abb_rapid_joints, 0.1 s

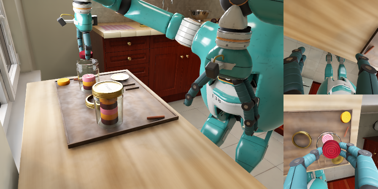R joints 129 96 -83 96 103 -109 138, 471 -430 158, -6 -14 -99, -35 -92 15, 39, tips 0 -27 145, 12 28 146, -12 28 146. L joints 127 59 -70 105 -71 98 -13, 463 91 130, 0 0 -100, 0 -100 0, 126, tips 0 75 145, 12 -74 147, -12 -74 147. Torso joints 371. Base. Camera 857 243 363, -64 -63 -45, -71 71 2
T_ROB_R: MoveAbsJ [129.1,96.4,-82.5,95.5,102.7,-109.0,138.3], vmax, fine, tool0;
T_ROB_R: g_MoveTo 38.7;
T_ROB_R: Set_thumb [0.0,-27.5,145.1];
T_ROB_R: Set_index [11.5,28.2,146.3];
T_ROB_R: Set_middle [-11.5,28.4,146.3];
T_ROB_L: MoveAbsJ [126.8,58.9,-70.3,104.9,-70.9,98.3,-13.4], vmax, fine, tool0;
T_ROB_L: g_MoveTo 126.1;
T_ROB_L: Set_thumb [0.0,75.1,145.4];
T_ROB_L: Set_index [11.5,-74.0,146.6];
T_ROB_L: Set_middle [-11.5,-74.0,146.6];
Set_torso [370.9];
Set_base [0.0,0.0,0.0];

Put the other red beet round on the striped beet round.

T_ROB_R: MoveAbsJ [128.6,96.4,-82.6,96.0,102.7,-108.4,138.6], vmax, fine, tool0;
T_ROB_R: g_MoveTo 23.5;
T_ROB_R: Set_thumb [0.0,-13.4,140.9];
T_ROB_R: Set_index [11.5,17.3,143.4];
T_ROB_R: Set_middle [-11.5,17.5,143.4];
Set_base [0.0,0.1,0.0];
